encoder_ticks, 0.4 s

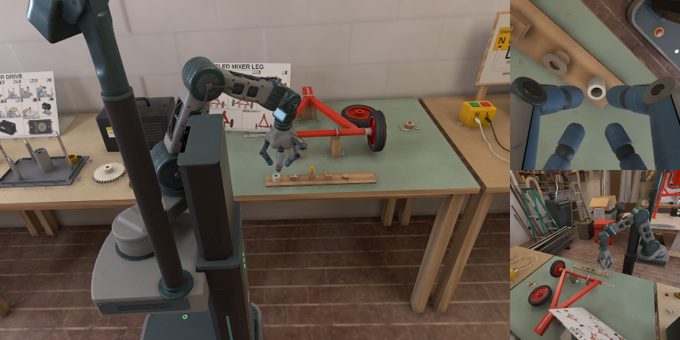R joints 125 32 21 103 -16 57 -139, -355 -332 99, 10 -12 -99, 99 -8 11, 38, tips 0 -29 157, 29 0 158, 0 29 157, -29 0 158. Torso joints 566. Base. Camera -298 751 875, 2 -80 -60, -100 2 -6
3476,2413,2289,3225,1865,2697,464,38,0,-29,157,29,0,158,0,29,157,-29,0,158,566,0,0,2048

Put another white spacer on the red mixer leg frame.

3461,2414,2323,3257,1889,2631,447,38,0,-29,158,29,0,158,0,29,158,-29,0,158,566,0,0,2048
